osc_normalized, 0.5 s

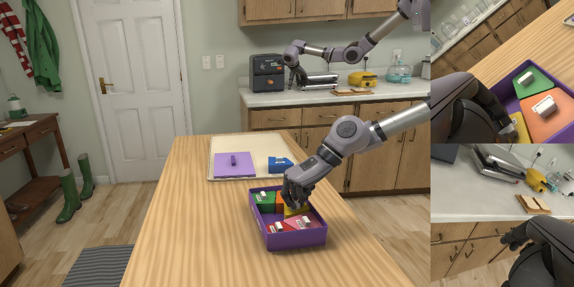R 585 -422 180, 5 -2 -100, -32 -95 0, 96, tips 15 -12 123, 26 105 124, 5 106 125, -16 106 122, -40 102 103. L 334 641 61, 6 4 -100, -84 -54 -7, 6, tips 15 -34 124, 21 -56 125, 5 -55 125, -12 -42 56, -28 -40 50. Base. Camera 209 1276 475, 46 -81 -36, -88 -47 -6

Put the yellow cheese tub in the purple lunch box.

[0.000, 0.000, 0.000, 0.000, 0.000, 0.000, -1.00, 0.000, 0.000, 0.000, 0.000, 0.000, 0.000, 0.000, 0.000, 0.000, 0.000, 0.000, 0.000, 0.000, 0.000, 0.000, 0.002, 0.000, -0.031, 0.000, 0.000, 0.000, 0.81, -0.019, 0.143, 0.056, 0.007, -0.091, 0.034, 0.000, -0.067, 0.037, 0.000, 0.000, 0.000, 0.000, 0.000, 0.000, 0.000, 0.000, 0.000]
